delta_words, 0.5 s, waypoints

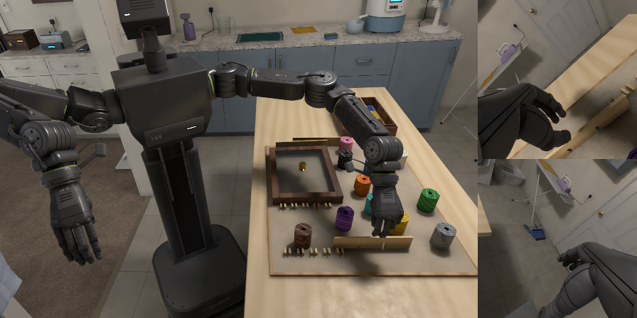R -313 453 394, 0 100 0, 43 0 -90, 81, tips 13 -10 103, 18 89 104, 3 90 105, -11 90 102, -24 88 86. L 309 628 535, 0 100 0, 5 0 100, 18, tips 12 -24 105, 20 -54 106, 5 -55 106, -8 -34 55, -18 -33 50. Base. Camera 723, -4 59 81, 100 7 0

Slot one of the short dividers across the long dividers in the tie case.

R right 0 L right 4 down 35 away 6 close 1t500500500r500500500l500500500 B500500500
